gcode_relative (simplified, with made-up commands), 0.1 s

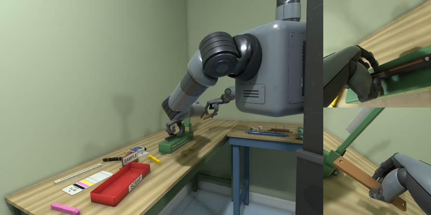R 785 -201 149, 30 18 -94, 80 48 35, 20, tips 16 26 124, 25 63 125, 6 63 124, -14 43 57. L 690 106 63, 1 -2 -100, -61 -79 2, 5, tips 17 -30 107, 25 -58 109, 6 -45 64, -13 -42 57. Camera -396 584 392, 93 -35 -13, -36 -93 -5

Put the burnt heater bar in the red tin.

T1 G91 G1 X0.0 Y0.0 Z0.0 A0.0 B0.0 C0.0 S5.5
T2 G91 G1 X-0.3 Y0.0 Z0.9 A0.0 B0.0 C0.0 S0.0
